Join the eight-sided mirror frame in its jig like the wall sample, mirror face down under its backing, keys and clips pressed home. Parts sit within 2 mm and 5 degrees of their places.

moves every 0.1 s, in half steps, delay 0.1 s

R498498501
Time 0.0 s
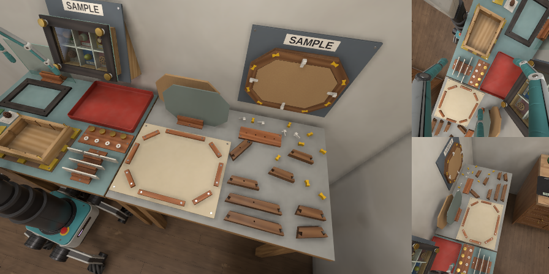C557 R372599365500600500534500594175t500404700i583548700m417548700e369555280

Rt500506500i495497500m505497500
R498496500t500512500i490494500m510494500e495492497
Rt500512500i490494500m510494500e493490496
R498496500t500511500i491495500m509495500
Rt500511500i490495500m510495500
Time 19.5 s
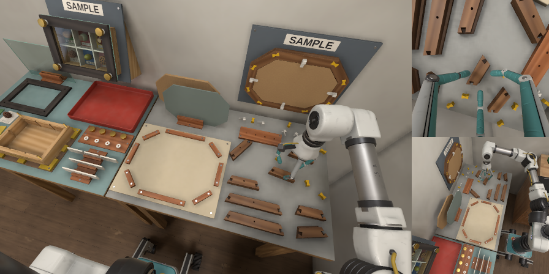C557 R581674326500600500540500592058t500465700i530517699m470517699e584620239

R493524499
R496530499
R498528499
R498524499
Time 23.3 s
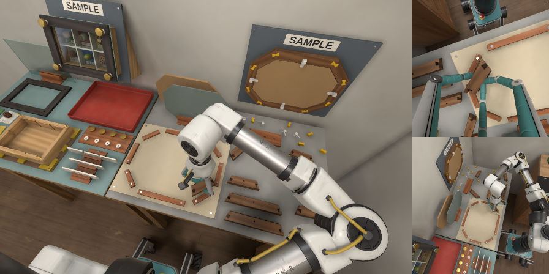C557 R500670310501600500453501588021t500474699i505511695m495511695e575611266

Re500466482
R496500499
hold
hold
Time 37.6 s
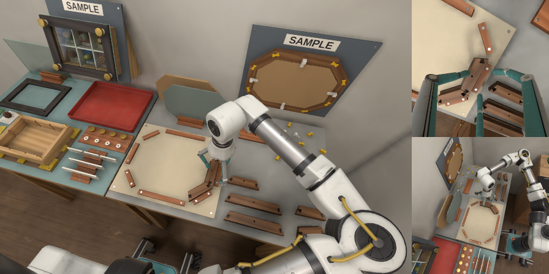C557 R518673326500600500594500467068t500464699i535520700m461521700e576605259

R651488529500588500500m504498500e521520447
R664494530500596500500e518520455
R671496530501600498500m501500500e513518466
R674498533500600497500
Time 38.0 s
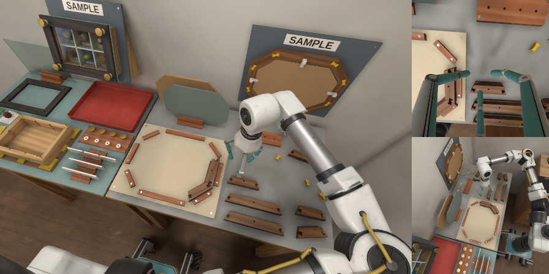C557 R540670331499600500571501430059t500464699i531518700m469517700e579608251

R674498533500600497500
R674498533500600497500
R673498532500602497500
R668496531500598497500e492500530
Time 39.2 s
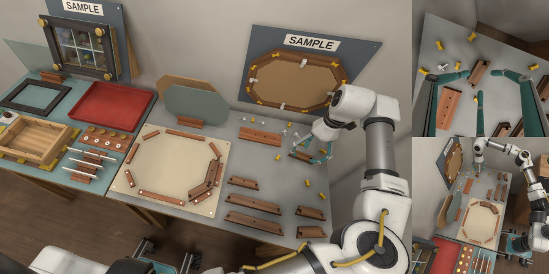C557 R601673342500600500458500409059t500464699i531518700m469518700e579611255

hold
R498508499
R500520500
R500530500
R500534500
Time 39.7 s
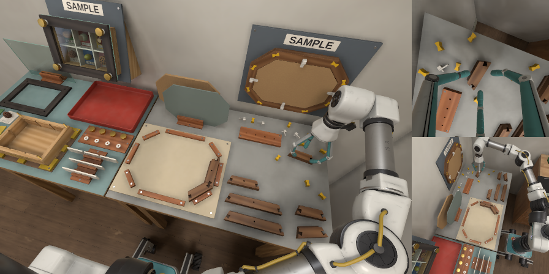C557 R602675342500600500458500409059t500464699i531518700m469518700e579611255

R498530499
R497524497
hold
hold
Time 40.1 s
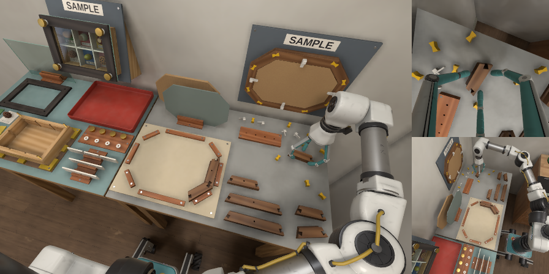C557 R602680343500600500458500409059t500464699i531518700m469518700e580613255

R496500499
hold
hold
hold
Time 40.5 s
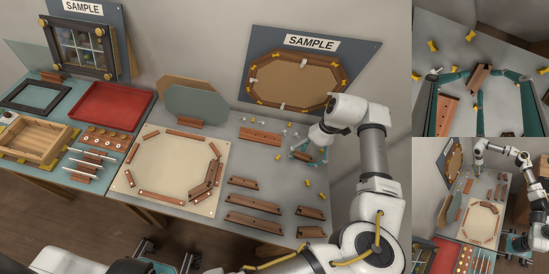C557 R602681343500600500458500409059t500464699i531518700m469518700e580614255

Rt500503500i497499500m503499500
Rt500508500i492496500m508496500
Rt500512500i489494500m511494500
Rt500512500i489494500m511494500
Rt500512500i490494500m510494500
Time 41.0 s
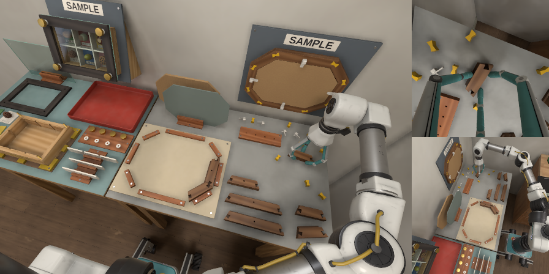C557 R602681343500600500458500409041t500473700i523514700m478514700e580614255

Rt500508497i491493496m509493496
Rt500517494i482486492m517486492
Rt500525490i475481487m525481487
Ri481483491m519482491
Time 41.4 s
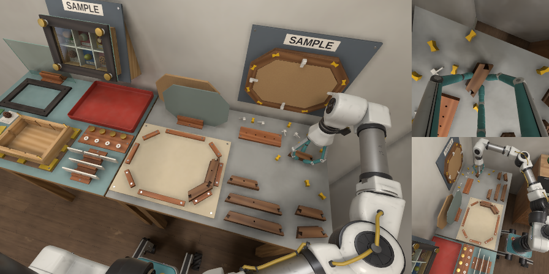C557 R602681343500600500458500409027t500474699i512512697m488512697e580614255

Rt500528491i482483491m518483491
R497494497501498498500t500527492i489483494m511482494
R488482498501492498500i489482494
R474464499501480498500i490481493m511481493
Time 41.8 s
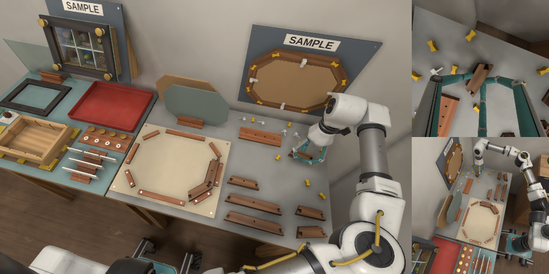C557 R602681343500600500459500409021t500474699i505511695m495511695e580614255

R449442501500462500500t500527491i490480493m510480493
R424428503498442499500
R398438505498422499500i491479493m509479493e491476508
R383458505498408499500e492480509
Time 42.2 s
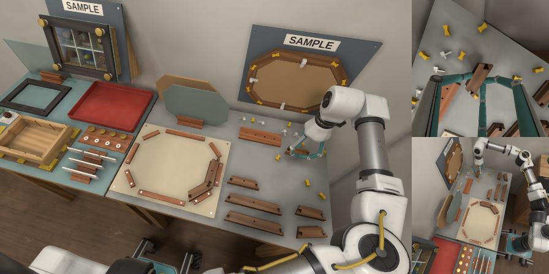C557 R594673343500600500480500402021t500474699i505511696m495511696e579611254

R374478506499400502500i492479493m508479493e494488510
R371490506499398502500i493480494e494494513
R370496507499398502500e493498520
R370498507500398500500i494479494m507479494e492496522
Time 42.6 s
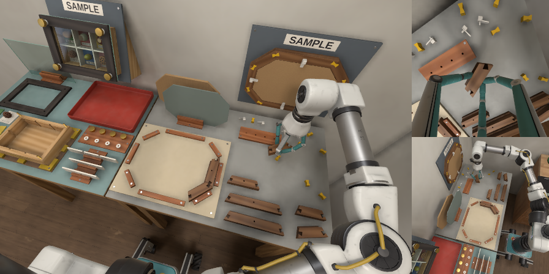C557 R575669344501600500533500406020t500473699i505510696m495510696e578608255

R370498507500396500500e489496528
R369496506499396502500t500529491i495479495m505478494e486490532
R369498506499396502500
R370498507499396502500
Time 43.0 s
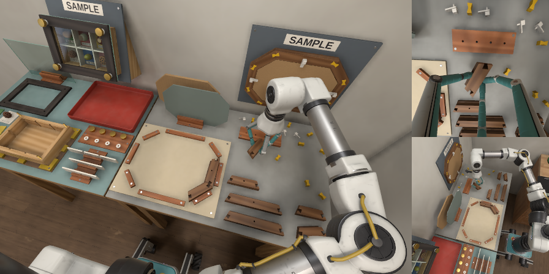C557 R554669346501600500579499439020t500472699i505509696m495509696e576607259

R370498507499396502500i497479495m504478495
R371498506499398502500
R370498507500398500500i498479495m503478495
R373498507500400500500e469492558
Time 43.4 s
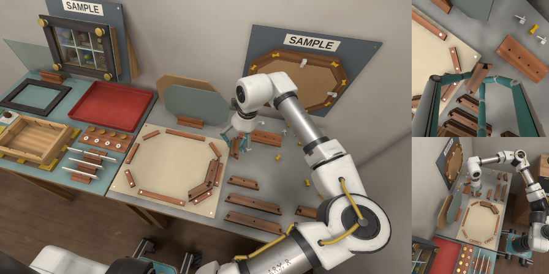C557 R534670348501600500600499491020t500472699i506509696m495509696e573605267

R383500505500408500500e467492554
R400502504499420502500e471494543
R428512501499442502500
R452518501499462502500
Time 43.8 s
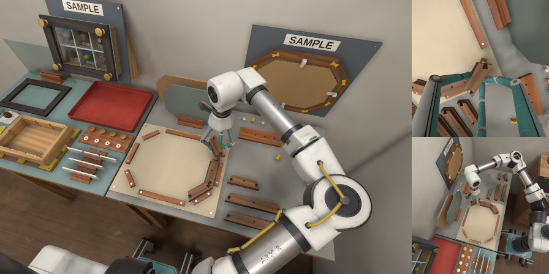C557 R516670349501600500592499539020t500472699i506509696m495509696e568603276

R474516499500480503500
hold
hold
hold
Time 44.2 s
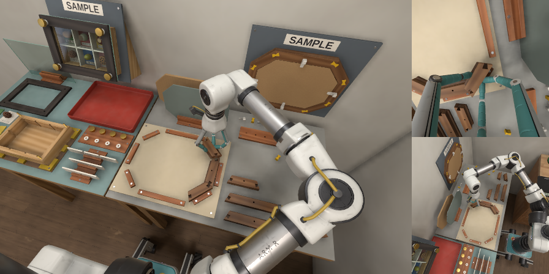C557 R512673349500600500586500551020t500472699i506509696m494509696e566604279

hold
R493500502
R490502505
R489510504t500530490i499479495m502478495
R493518502501500498500
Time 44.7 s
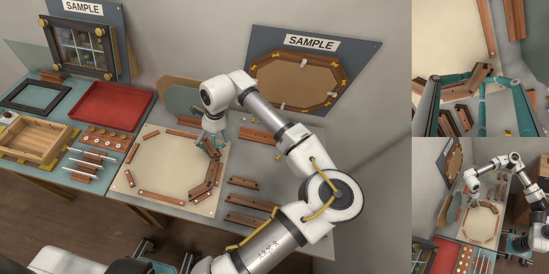C557 R512673350500600500586500551020t500472699i506509696m494509696e566604279

R496524499
R497524497
R498520499
R500514497
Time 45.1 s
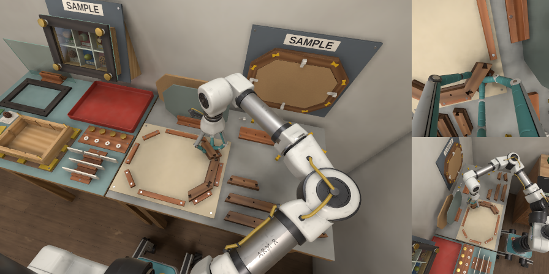C557 R511676350500600500586500551020t500471699i506508696m495508696e566606280

R503508497
R503504497
R503502497
hold
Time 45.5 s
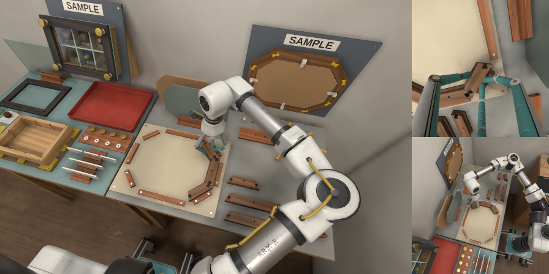C557 R511679350500600501586499551020t500471699i506508696m495508696e566607280

R500500497
hold
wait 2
Rt500524493i495491497m504491497
Rt500508498i499495499m500495499
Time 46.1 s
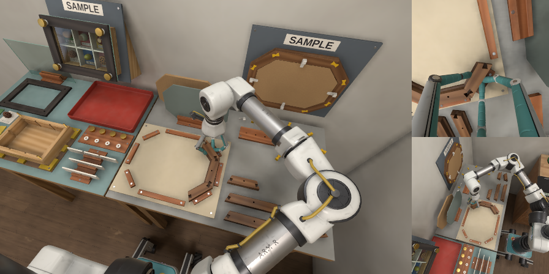C557 R512679350500600501586500551020t500471699i506508696m495508696e567607279

Rt500499500i501500500m499500500
Rt500498500
Rt500498500i502500500m498500500
Rt500498500i503501500m497501500
Rt500495500i509503501m491503501
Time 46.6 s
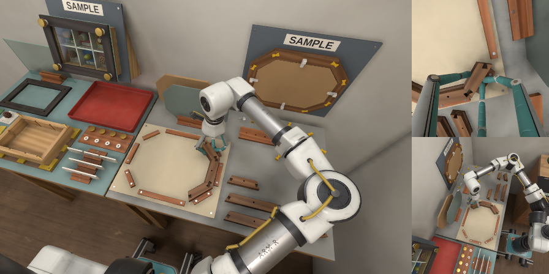C557 R512679350500600500586500551023t500468699i507509696m494509696e567607279

Rt500489500i524509502m476510502
Rt500492500i527511503m472511503
Rt500497500i526510502m473510502
R500498497t500503500i518507502m481507502
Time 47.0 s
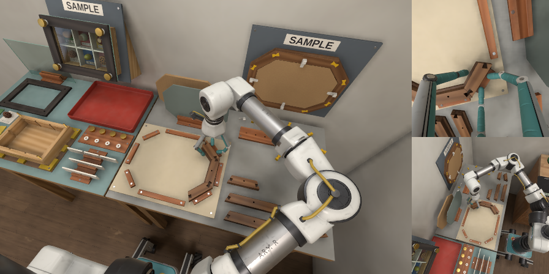C557 R512679350500600501586499551054t500459699i525516698m475516697e567607279

R506490490498496499500t500504500i512504501
R515476476498490499500t500504500i504501501
R532456451500478500500t500503500i492497500m504498501
R548444425500466500500i489496500m510495500
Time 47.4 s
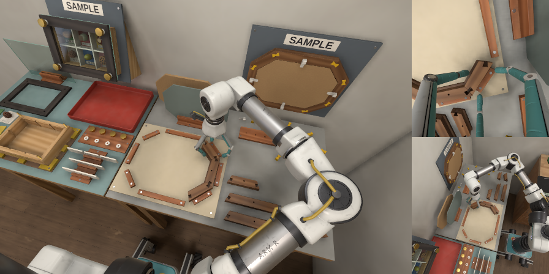C557 R513678348501600500585499552077t500462699i543522699m457523699e567607278

R570452399500456500500i490496500m511495500e558512392
R583470381500448500500e562526372
R592486371500444500500m504499500e564540354
R594494365497440500500
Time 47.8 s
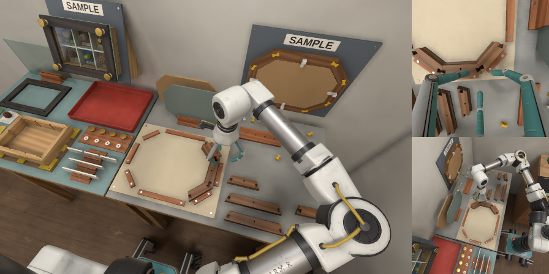C557 R523671335501600501572499569060t500464699i532518700m468518700e575607263

R594496365497440500500m501500500
R590498367498442499500
R581500380498448499500
R567506400498456499500
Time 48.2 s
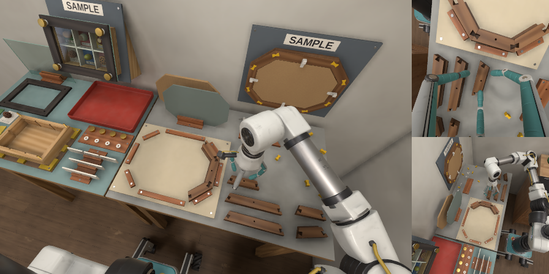C557 R538670314500600501546499589059t500464699i531518700m469518700e583617239

R547512430497468497500
R529518454497478497500
R514514475
hold
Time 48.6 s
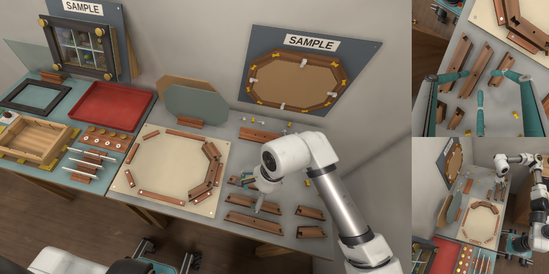C557 R547672300500600501527499596059t500464699i531518700m469518700e585625224

hold
hold
R497498500
hold
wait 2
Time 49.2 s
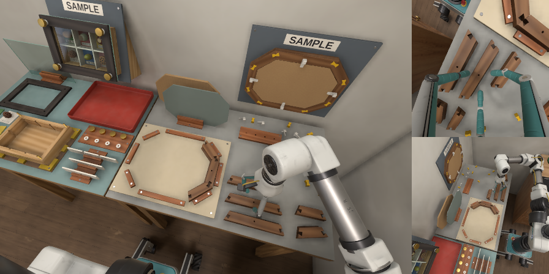C557 R548673299501600500525500597059t500464699i531518700m469518700e585625222

R496506499
R494518498
R494528498
R494534498
R496530499
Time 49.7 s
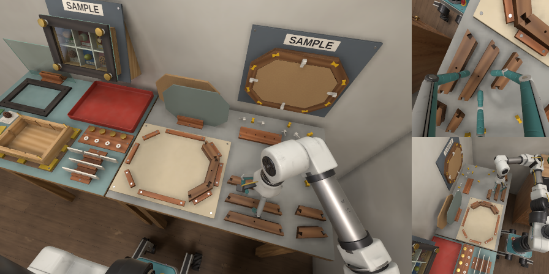C557 R548676299501600500525500597059t500464699i531518700m469518700e585626222

R497524497
R498514499
hold
hold
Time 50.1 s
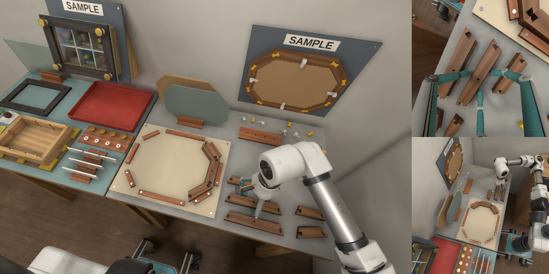C557 R548680299501600500525500597059t500464699i531518700m469518700e585627221

hold
hold
Rt500505500i495497500m505497500
Rt500511500i490495500m510494500
Rt500512500i489494500m511494500
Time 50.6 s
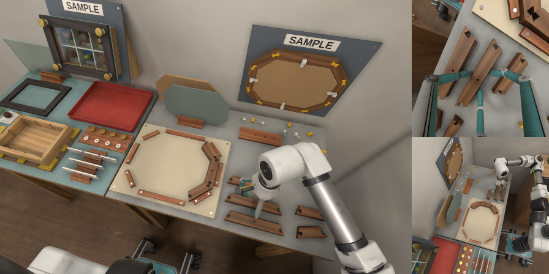C557 R548681299501600500525500597054t500467699i529516700m472516700e585628221

Rt500512500i489494500m511494500
Rt500503499i496497499m504497499
Rt500512496i487490495m513490495
Rt500521492i478484489m522483489
